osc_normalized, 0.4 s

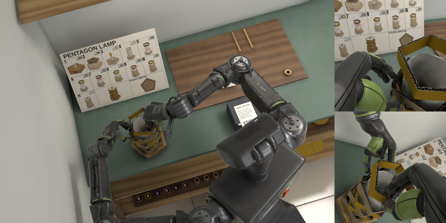R 470 45 222, 9 4 -100, 90 44 9, 0, tips 15 39 125, 24 54 126, 7 54 126, -10 42 56, -22 42 51. L 551 121 155, -25 -52 -82, -90 43 0, 38, tips 15 -20 124, 24 -73 126, 6 -73 125, -10 -40 66, -22 -39 60. Base. Camera -182 429 1740, 38 -27 -88, -71 -70 -9

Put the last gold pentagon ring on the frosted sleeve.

[0.014, -0.002, -0.043, -0.059, 0.047, 0.015, 1.00, 0.000, 0.000, 0.000, 0.000, 0.000, 0.000, 0.000, 0.000, 0.000, 0.000, 0.000, 0.000, 0.000, 0.000, 0.000, 0.000, 0.000, 0.000, 0.000, 0.000, 0.000, 0.21, 0.000, 0.000, 0.000, 0.000, 0.000, 0.000, 0.000, 0.000, 0.000, 0.000, 0.000, 0.000, 0.000, 0.000, 0.000, 0.000, 0.000, 0.000]
